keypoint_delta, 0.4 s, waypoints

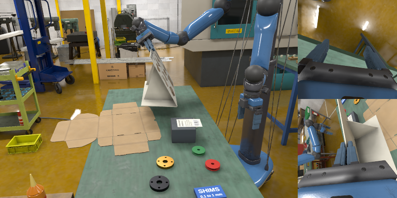R 4 252 1345, 34 59 -74, -82 57 8, 7. L 430 518 942, 0 100 0, 27 0 -96, 94. Base. Camera 616, -1 38 92, 100 4 0

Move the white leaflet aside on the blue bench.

R506498500496504500507496499 L505500500500501499500501499 B568536468
